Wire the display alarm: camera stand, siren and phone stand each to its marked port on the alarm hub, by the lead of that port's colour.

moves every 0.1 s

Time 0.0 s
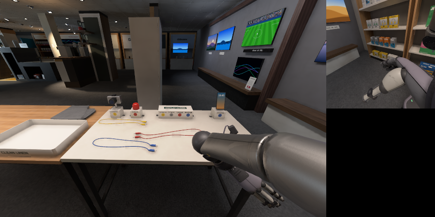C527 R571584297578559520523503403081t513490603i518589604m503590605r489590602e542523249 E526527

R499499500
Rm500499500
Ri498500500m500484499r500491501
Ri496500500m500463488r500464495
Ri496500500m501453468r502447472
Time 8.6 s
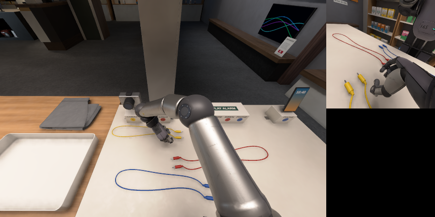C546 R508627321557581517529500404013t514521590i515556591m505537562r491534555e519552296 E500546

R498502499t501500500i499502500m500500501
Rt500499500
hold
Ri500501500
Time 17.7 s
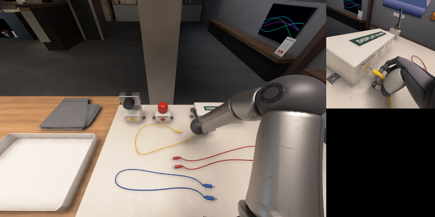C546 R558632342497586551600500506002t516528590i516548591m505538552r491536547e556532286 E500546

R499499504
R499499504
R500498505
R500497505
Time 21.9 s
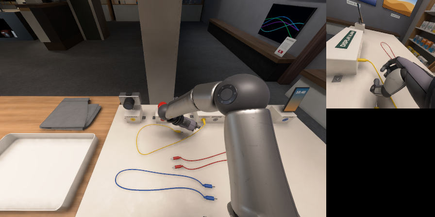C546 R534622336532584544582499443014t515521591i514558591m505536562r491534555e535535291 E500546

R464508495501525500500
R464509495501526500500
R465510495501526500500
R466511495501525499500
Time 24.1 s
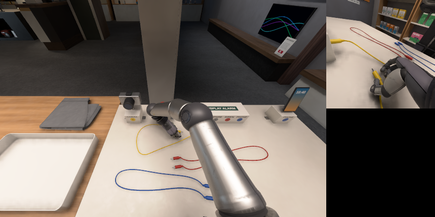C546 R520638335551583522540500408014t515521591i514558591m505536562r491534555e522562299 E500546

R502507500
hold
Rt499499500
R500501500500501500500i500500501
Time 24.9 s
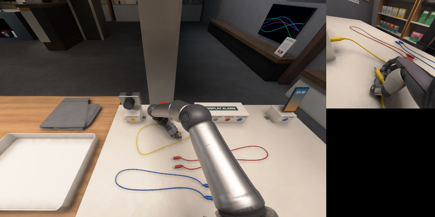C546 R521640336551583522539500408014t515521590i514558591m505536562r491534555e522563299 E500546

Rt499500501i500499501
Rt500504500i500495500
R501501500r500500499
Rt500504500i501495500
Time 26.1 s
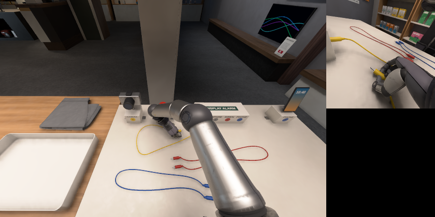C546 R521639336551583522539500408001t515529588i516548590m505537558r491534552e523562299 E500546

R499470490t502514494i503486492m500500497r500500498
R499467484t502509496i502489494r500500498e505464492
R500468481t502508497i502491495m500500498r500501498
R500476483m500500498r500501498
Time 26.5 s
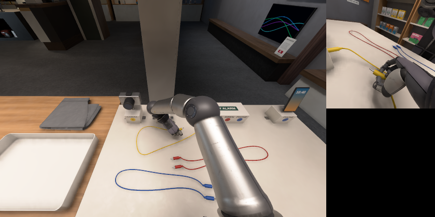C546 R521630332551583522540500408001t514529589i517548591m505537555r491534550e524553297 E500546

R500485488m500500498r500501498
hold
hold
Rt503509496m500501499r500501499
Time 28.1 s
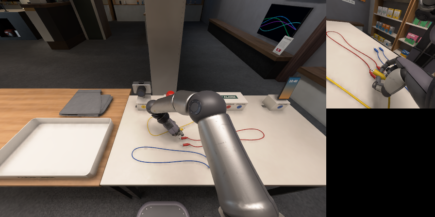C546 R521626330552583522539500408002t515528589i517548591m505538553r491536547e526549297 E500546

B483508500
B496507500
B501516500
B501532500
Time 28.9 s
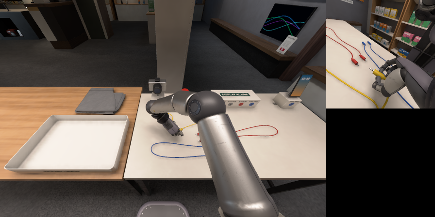C546 R521627329552583522539500408002t515528589i517548591m505538553r491536547e522548296 E500546

Rt504509496 B499540500
B499525500
hold
hold
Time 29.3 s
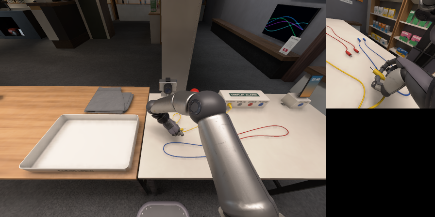C546 R522627329552583522539500408002t517528590i517548591m505538553r491536547e527548296 E500546

hold
Rt501511496i501489494
hold
hold
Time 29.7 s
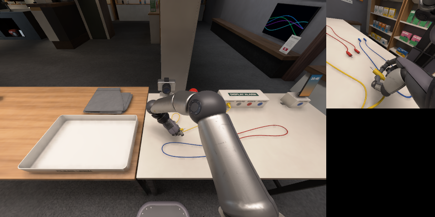C546 R521627329551583522539500408002t517528590i517548591m505538553r491536547e525548296 E500546

hold
hold
R496497506500495500500
R492494513500489500500
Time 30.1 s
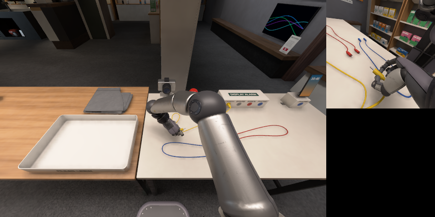C546 R521627330551583522540500408002t517528590i517548591m505538553r491536547e525548296 E500546

R488491520499483500500
R487490523499479501500
R486490525499477501500
R486491526499476501500
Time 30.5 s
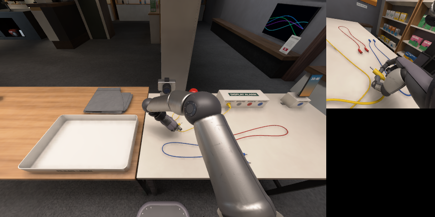C546 R517624337545584531557499418002t517528590i517548591m505538553r491536547e522549295 E500546

R486493526499476500500
R485495527499476500500
R485498527499476501500
R486500527499475501500
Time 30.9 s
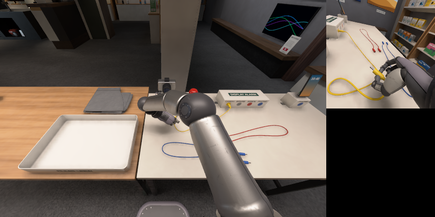C546 R512623346536584540577499436002t517528590i517548591m505538553r491536547e519549295 E500546

R486503527500475501500
R486506527500475501500
R487508527500476501500e501510504
R488510527499476500500e504512505
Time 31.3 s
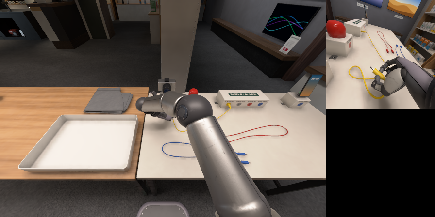C546 R508624355523585548591499458002t517528590i517548591m505538553r491536547e517551295 E500546

R490511527499476501500e504510505
R491512527499476501500
R493513527499477501500
R495513527500479501500
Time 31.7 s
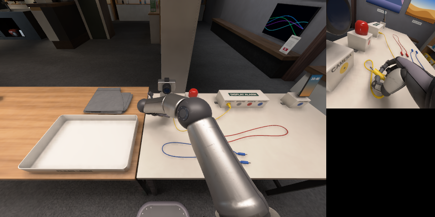C546 R504628364509586550598500483002t517528590i517548591m505538553r491536547e519554296 E500546

R497511525500484500500
R499510521500490500500
R499506515500495500500
R499504508
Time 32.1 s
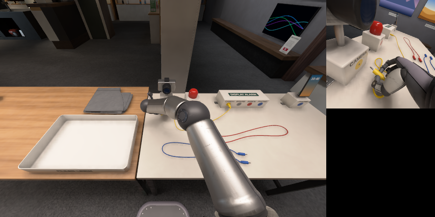C546 R504632371502586551600500496002t517528590i517548591m505538553r491536547e519559298 E500546

hold
hold
hold
hold
Re505503502
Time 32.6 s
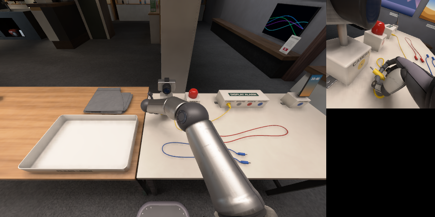C546 R503632372502586551600500497002t517528590i517548591m505538553r491536547e519560298 E500546

Re511507504
Re518514507
Re522519508
Re524522507
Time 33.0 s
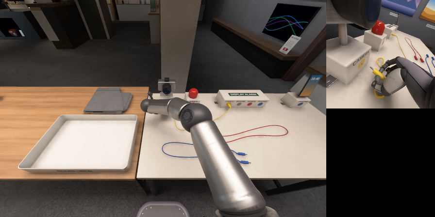C546 R503632372502586551600500497002t517528590i517548591m505538553r491536547e523563299 E500546

R500499500e522523505
Re518526505
Re516526504
Re514522501
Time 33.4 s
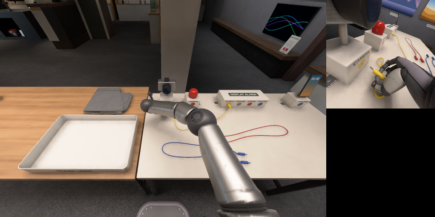C546 R503632372501586551600500497002t517528590i517548591m505538553r491536547e529570301 E500546

hold
hold
hold
hold
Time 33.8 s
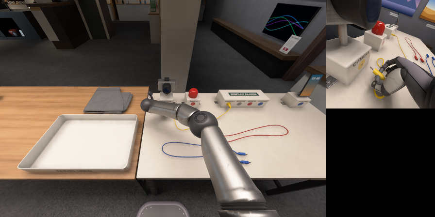C546 R503632372502586551600500497002t517528590i517548591m505538553r491536547e531573301 E500546

hold
R500499504499494500500
R501499508498489500500
R502499511498487500500
R502499511498489500500
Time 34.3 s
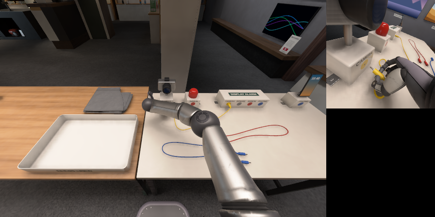C546 R504632374497587549600500505002t517528590i517548591m505538553r491536547e532572301 E500546

R501499509
R500498505499496500500
R499499502
hold
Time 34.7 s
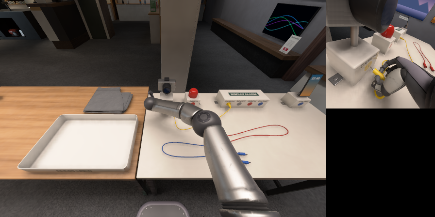C546 R504632376494588548599500511002t517528590i517548591m505538553r491536547e533572301 E500546

hold
hold
R499499500
R499499501
R499499503
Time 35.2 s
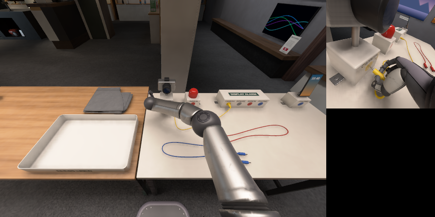C546 R504632377494588548599500512002t517528590i517548591m505538553r491536547e533572301 E500546

R499498504
R500498505
R500497505
R500497506
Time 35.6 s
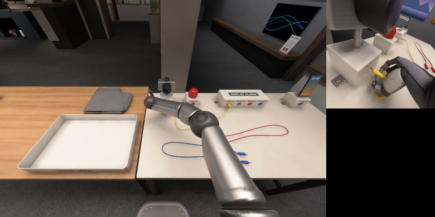C546 R504632378494588548599500512002t517529590i517549591m505538553r491536547e531573301 E500546

R498497507t500511495i501487492
R497498508t501514493i502485490
R496499510t502516491i503483488
R496499511t503518490i503481486
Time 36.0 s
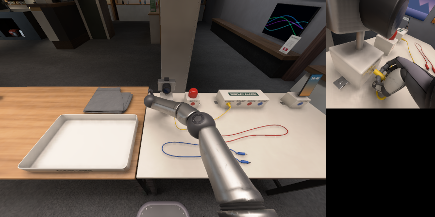C546 R503631381494588548599500511002t515529589i515549591m505538553r491536547e529574301 E500546

R497499511t503520489i505480485
R497499510t504521488i506478483
R497499510t502521486i505478483
hold
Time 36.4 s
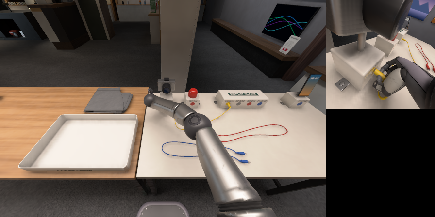C546 R503631383494588548599500511000t514531588i515549592m505538553r491536547e526575302 E500546

Rt503520487
R497499505
hold
hold
R498499502
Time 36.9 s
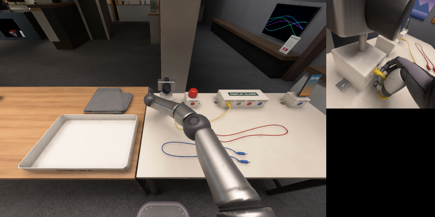C546 R503631383494588548599500511000t514531588i515550592m505538553r491536547e525576301 E500546

R500499499
R501498498
R501498497
hold
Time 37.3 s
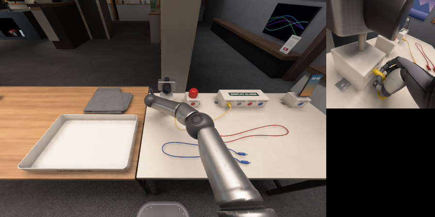C546 R504631381494588548599500512000t515531589i515549592m505538553r491536547e528574301 E500546

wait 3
Rt502516490i504482488
R500498498t500506497i501493497
Rt500499500i500501500
R500497497t500498500i500502500
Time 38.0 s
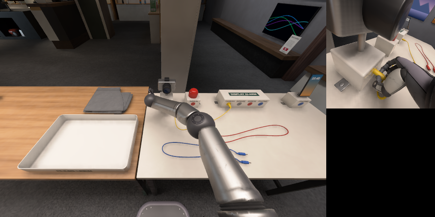C546 R504631381494588548599500512003t515529589i515550592m505538553r491536547e529574301 E500546

R500490492t500498499i500503499
R501482486500498500500t500497499i500503499
R504477479501493501500t499492501i499507499m500499504r500499504e538478501
R508476473501487501500t499494502m500500505r500498505e551475499
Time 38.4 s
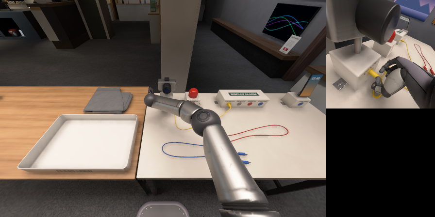C546 R504627378493588548599500514009t515525589i515555591m505537554r491536548e534570301 E500546

R512479470501481501500i499503500m500500505r500498506
R515483469501477501500m500500505r500499504
R516488469501476502500m500499504r500500503
R517492468501475502500m500499503
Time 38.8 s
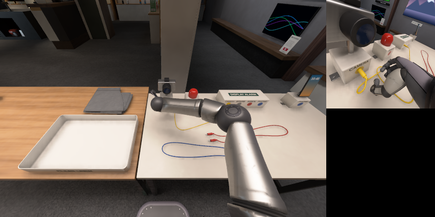C546 R508622369482587547594501535014t514521590i514558591m505537560r491534554e552563299 E500546

R518495468501475502500m500500502
R519497469501475502500
R519498469501475502500
R519499470501475502500
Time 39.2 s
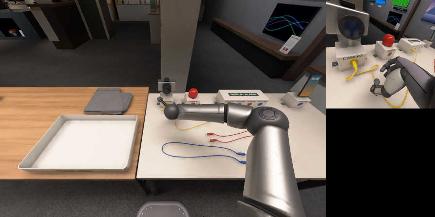C546 R514621360468585541581502559014t514521591i514558591m505537562r491534555e570559292 E500546

R519500470501475501500
R519501470501475501500
R519502470501475502500
R519503470501475502500e543510458
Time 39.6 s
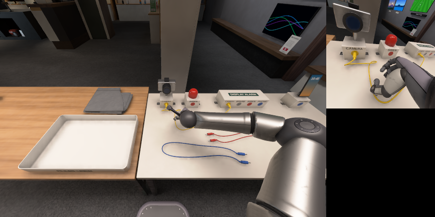C546 R519621350457584532562502578014t514521591i514558591m505537562r491534555e585559281 E500546

R519505471501475502500e539511457
R518506471501475502500e534512457
R518507472501475502500e531512456
R518508472501475502500
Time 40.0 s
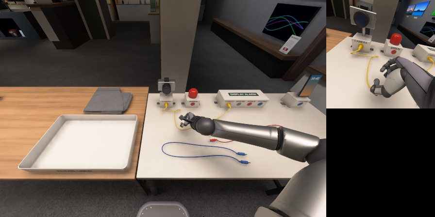C546 R525623341448583520539502592014t514521591i514558591m505537562r491534555e596563268 E500546

R518508472501475502500
R518508472501475501500
R517508473501475502500
R517508473502475502500
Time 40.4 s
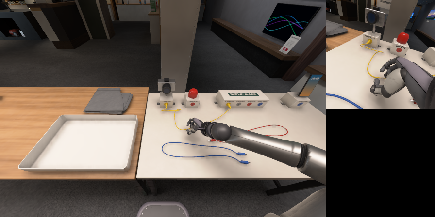C546 R531626332443582505513502599014t514521591i514558591m505537562r491534555e603566255 E500546

R517508475502477502500
R515507477502480501500
R510504484502486501500
hold
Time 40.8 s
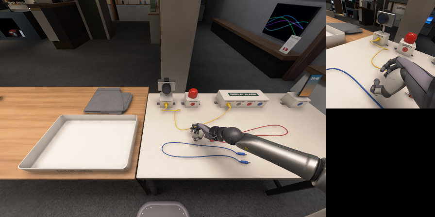C546 R536628324442581494491501600014t514521591i514558591m505537562r491534555e605568247 E500546

R501501496
hold
hold
hold
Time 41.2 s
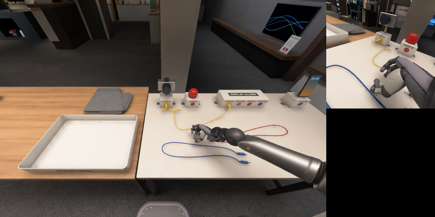C546 R537629323442581493488500599014t514521591i514558591m505537562r491534555e606569246 E500546

B500499500
B500491500
B501477500
B501461500
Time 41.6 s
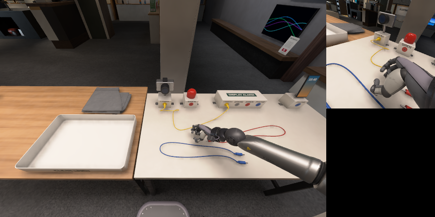C546 R537628323442581493488500599014t514521591i514558591m505537562r491534555e606569246 E500546

B502450499
B502444499
B502445499
B501453500
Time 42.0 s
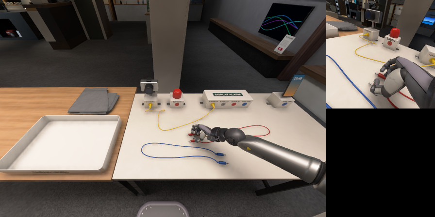C546 R536629323441581493488500599014t514521591i514558591m505537562r491534555e602569245 E500546

B501466500
B500482500
hold
hold
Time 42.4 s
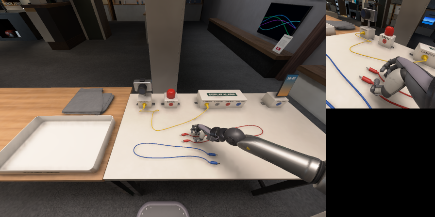C546 R536629323442581493487500599014t514521591i514558591m505537562r491534555e605569246 E500546

hold
hold
hold
hold
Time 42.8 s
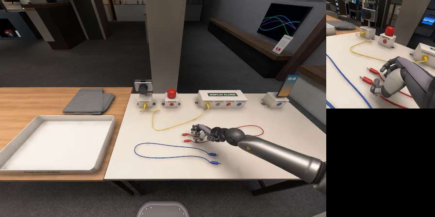C546 R536629323442581493488500599014t514521591i514558591m505537562r491534555e605569246 E500546

hold
R498501499
R493507498
R487516496
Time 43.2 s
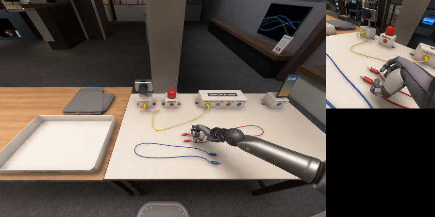C546 R536630323442581493488500599014t514521591i514558591m505537562r491534555e605569246 E500546

R483523496
R482528495
R485526496500499500500
R489521497
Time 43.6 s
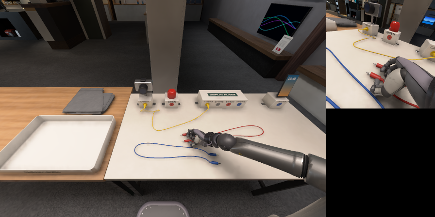C546 R531638322442581493487500599014t514521591i514558591m505537562r491534555e604567252 E500546

R493513498
R496507499
hold
Rr500500501
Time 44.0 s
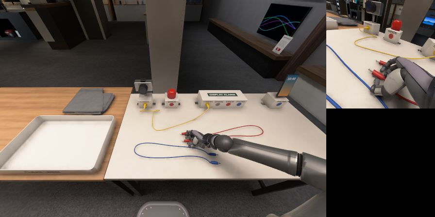C546 R530640322442581493487499599014t514521590i514558591m505537562r491534555e603568255 E500546

hold
Ri500501500
Rt500504500i501496500
Rt500505500
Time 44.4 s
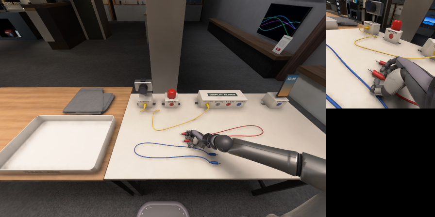C546 R530640322442581493487500599012t515522590i515556591m505537562r491534556e603568255 E500546

R498502499i500495500
Ri500495500
Ri500495500
Rt499503500i500495500
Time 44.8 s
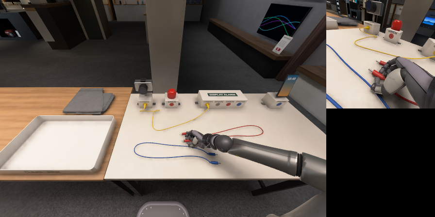C546 R530640322442581493487500599006t515525591i515550592m505537562r491534556e603569255 E500546

Rt500503500i501495500
Rt499500500i500495500
R499501500t500504498i501496498r500500499
R499495500t501515492i503487491m500500498r500500498
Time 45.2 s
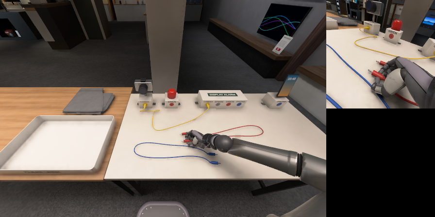C546 R530640322442581493487500599004t515525590i516547592m505537562r491534555e603569255 E500546

R499487501t503524486i505480484m500500497r500500497
R499476507t503525484i505479483
R499468514t502520489i504482488m500500497r500500498
R498467519t502515492i503486491r500500498
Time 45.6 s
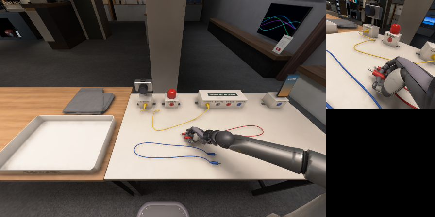C546 R530633324442581492487500599001t514528590i516546591m505537558r491534552e603565254 E500546

R498471521t501511495i502490494m500500497r500500498
R498480516r500500498
Rm500500497r500500498
R499495504r500501498
